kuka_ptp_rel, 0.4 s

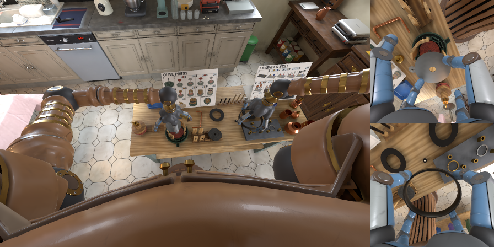R joints 80 105 -131 129 74 -49 -146, 421 -464 1021, 0 0 -100, -96 -27 0, 140, tips 0 -79 180, 79 0 179, 0 80 179, -80 0 179. L joints 35 69 -109 126 62 -88 109, 445 31 1006, -1 1 -100, -97 -25 1, 78, tips 0 49 179, 116 0 177, -1 -48 178, -116 0 177. Torso joints 521. Base. Camera 97 -10 1743, 42 -4 -91, -11 -99 0

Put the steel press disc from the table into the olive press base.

R: PTP_REL {A1 0.00, A2 0.01, A3 0.00, A4 0.05, A5 -0.05, A6 -0.02, A7 0.07}
R: GRIP(125.3)
L: PTP_REL {A1 -1.29, A2 -1.34, A3 -0.03, A4 -2.49, A5 -0.86, A6 0.50, A7 1.98}
L: GRIP(62.9)
